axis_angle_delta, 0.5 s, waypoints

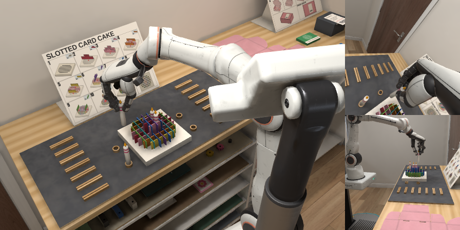R 624 157 207, 7 3 -100, 77 64 7, 6, tips 22 50 176, 33 75 177, 9 79 178, -14 58 84, -30 58 76. Base. Camera -227 401 914, 67 -34 -66, -49 -87 -4

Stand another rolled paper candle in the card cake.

position: -0.3 -7.7 4.1; rotation: -0.04 -0.06 -1.00 18.0; gripper: 0.0; thumb: 0.0 1.2 -0.3; index: -0.1 -0.5 -0.1; middle: 0.0 -0.8 -0.3; ring: -0.1 0.3 -0.4; little: 0.0 0.1 -0.3
